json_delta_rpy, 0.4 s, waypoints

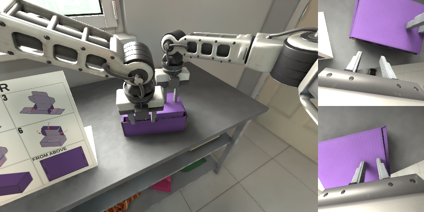R 542 -124 106, 0 1 -100, 0 -100 -1, 30. L 430 -12 127, 28 0 -96, 0 -100 0, 51. Base. Head -9 40. Camera 124 -14 432, 76 -12 -64, -16 -99 0

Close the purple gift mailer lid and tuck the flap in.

{"right": {"position": {"x": -1.5, "y": 0.4, "z": -18.3}, "rotation": {"roll": -0.3, "pitch": -1.6, "yaw": -0.1}}, "left": {"position": {"x": -18.4, "y": 31.4, "z": 25.7}, "rotation": {"roll": 0.2, "pitch": -1.4, "yaw": 0.0}}}
